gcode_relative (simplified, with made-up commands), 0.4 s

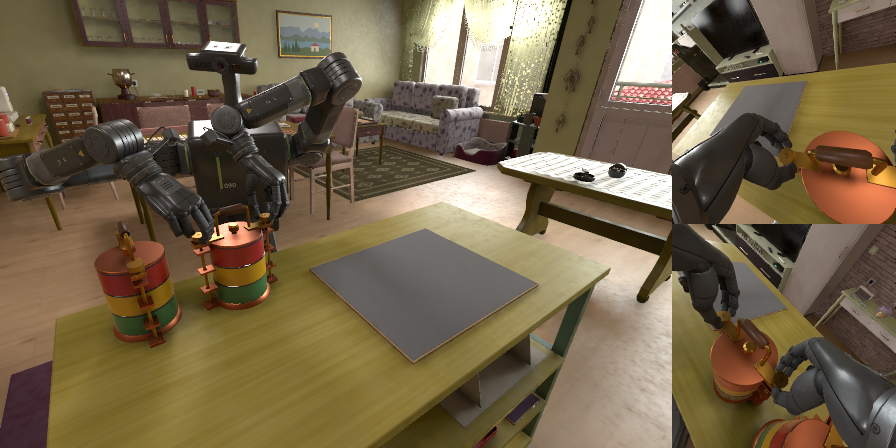R 508 -129 183, -15 14 -98, 72 69 -1, 23, tips 15 28 124, 24 66 125, 6 66 125, -10 40 66, -21 39 59. L 449 18 183, 17 -12 -98, -57 -82 0, 22, tips 16 -28 124, 24 -65 125, 7 -66 125, -10 -40 66, -21 -39 59. Base. Camera 1186 -70 508, -85 30 -43, 33 94 1

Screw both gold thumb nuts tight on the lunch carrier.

T1 G91 G1 X-0.8 Y0.8 Z-0.8 A0.0 B0.1 C-42.7 S3.8
T1 M100 (thumb) 1.9 16.2 -5.4
T1 M100 (index) -0.7 -10.0 -2.8
T1 M100 (middle) 0.1 -8.7 -3.9
T1 M100 (ring) 0.1 -0.5 -4.1
T1 M100 (little) 1.0 1.0 -3.1
T2 G91 G1 X-0.1 Y0.8 Z-0.8 A-0.4 B0.1 C-42.2 S3.9
T2 M100 (thumb) 1.0 -12.6 -5.0
T2 M100 (index) -1.8 6.3 -2.4
T2 M100 (middle) -0.5 5.9 -2.7
T2 M100 (ring) 0.1 0.1 -3.8
T2 M100 (little) 1.0 -0.7 -3.0
